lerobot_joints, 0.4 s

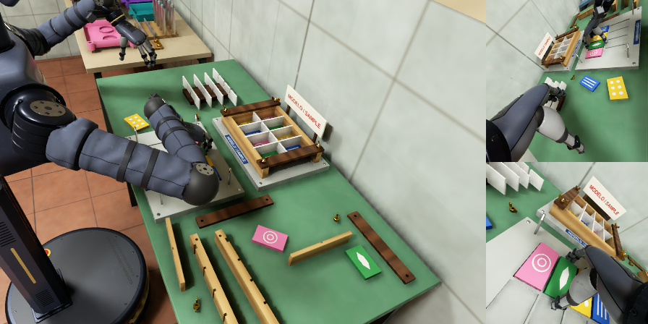R joints 67 43 -87 128 32 -92 94, 461 -131 37, 0 1 -100, 98 -18 0, 89, tips 15 -4 125, 24 100 126, 6 99 125, -10 43 56, -22 42 51. L joints 35 58 -14 117 87 -87 -16, 460 270 173, 0 0 -100, -58 82 0, 96, tips 15 12 123, 21 -106 124, 4 -106 125, -13 -107 122, -28 -104 102. Torso joints 657. Base. Camera 37 -884 801, 48 55 -68, 80 -59 9
{"right_j1.pos": 67.0, "right_j2.pos": 43.1, "right_j3.pos": -87.0, "right_j4.pos": 127.6, "right_j5.pos": 32.1, "right_j6.pos": -92.0, "right_j7.pos": 93.7, "right_grip.pos": 92, "right_thumb_x.pos": 14.7, "right_thumb_y.pos": -4.5, "right_thumb_z.pos": 124.7, "right_index_x.pos": 23.5, "right_index_y.pos": 99.6, "right_index_z.pos": 125.9, "right_middle_x.pos": 6.1, "right_middle_y.pos": 98.6, "right_middle_z.pos": 125.1, "right_ring_x.pos": -9.7, "right_ring_y.pos": 42.8, "right_ring_z.pos": 55.7, "right_little_x.pos": -21.9, "right_little_y.pos": 41.5, "right_little_z.pos": 50.8, "left_j1.pos": 35.0, "left_j2.pos": 58.2, "left_j3.pos": -13.5, "left_j4.pos": 116.8, "left_j5.pos": 86.8, "left_j6.pos": -87.4, "left_j7.pos": -15.7, "left_grip.pos": 100, "left_thumb_x.pos": 15.0, "left_thumb_y.pos": 12.0, "left_thumb_z.pos": 123.1, "left_index_x.pos": 21.1, "left_index_y.pos": -105.7, "left_index_z.pos": 124.2, "left_middle_x.pos": 4.0, "left_middle_y.pos": -106.2, "left_middle_z.pos": 125.3, "left_ring_x.pos": -12.5, "left_ring_y.pos": -106.9, "left_ring_z.pos": 121.5, "left_little_x.pos": -28.1, "left_little_y.pos": -104.4, "left_little_z.pos": 102.2, "t1.pos": 656.9, "forward.pos": 0.0, "left.pos": 0.0, "turn_left.pos": 0.0}

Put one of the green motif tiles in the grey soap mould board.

{"right_j1.pos": 66.8, "right_j2.pos": 43.4, "right_j3.pos": -87.0, "right_j4.pos": 127.7, "right_j5.pos": 32.1, "right_j6.pos": -91.8, "right_j7.pos": 93.7, "right_grip.pos": 94, "right_thumb_x.pos": 14.8, "right_thumb_y.pos": -4.0, "right_thumb_z.pos": 124.8, "right_index_x.pos": 23.5, "right_index_y.pos": 100.4, "right_index_z.pos": 125.9, "right_middle_x.pos": 6.1, "right_middle_y.pos": 102.1, "right_middle_z.pos": 125.1, "right_ring_x.pos": -9.8, "right_ring_y.pos": 43.1, "right_ring_z.pos": 55.6, "right_little_x.pos": -21.6, "right_little_y.pos": 41.5, "right_little_z.pos": 50.8, "left_j1.pos": 35.1, "left_j2.pos": 58.2, "left_j3.pos": -13.6, "left_j4.pos": 116.8, "left_j5.pos": 86.8, "left_j6.pos": -87.4, "left_j7.pos": -15.6, "left_grip.pos": 100, "left_thumb_x.pos": 15.0, "left_thumb_y.pos": 12.0, "left_thumb_z.pos": 123.1, "left_index_x.pos": 21.1, "left_index_y.pos": -105.6, "left_index_z.pos": 124.2, "left_middle_x.pos": 4.0, "left_middle_y.pos": -106.2, "left_middle_z.pos": 125.3, "left_ring_x.pos": -12.6, "left_ring_y.pos": -106.9, "left_ring_z.pos": 121.5, "left_little_x.pos": -28.1, "left_little_y.pos": -104.4, "left_little_z.pos": 102.2, "t1.pos": 656.8, "forward.pos": 0.0, "left.pos": 0.0, "turn_left.pos": 0.0}
